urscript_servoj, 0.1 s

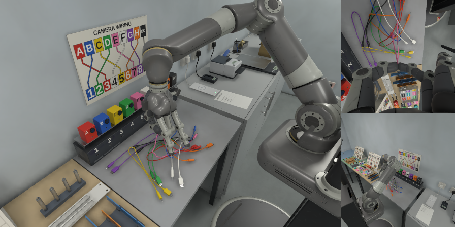R joints 7 45 75 99 -64 83 -129, 430 390 1059, -8 7 -99, -100 -2 8, 0, tips 0 -12 159, 30 108 170, 0 8 161, -30 94 177. Torso joints 773. Base. Camera 1 725 1558, 59 -54 -60, -67 -75 1
servoj([0.1269, 0.7919, 1.3004, 1.7194, -1.1177, 1.4569, -2.2476])
rq_move(255)
set_thumb([0.000, -0.012, 0.159])
set_index([0.030, 0.108, 0.170])
set_middle([0.000, 0.008, 0.161])
set_ring([-0.030, 0.094, 0.177])
set_torso([0.773])
set_base([0.000, 0.000, 0.0000])

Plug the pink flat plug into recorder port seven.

servoj([0.1503, 0.7562, 1.3069, 1.7343, -1.0837, 1.4388, -2.1186])
set_thumb([0.000, -0.001, 0.152])
set_index([0.030, 0.107, 0.171])
set_middle([0.000, -0.009, 0.150])
set_ring([-0.030, 0.095, 0.176])
set_base([0.000, 0.000, -0.0001])
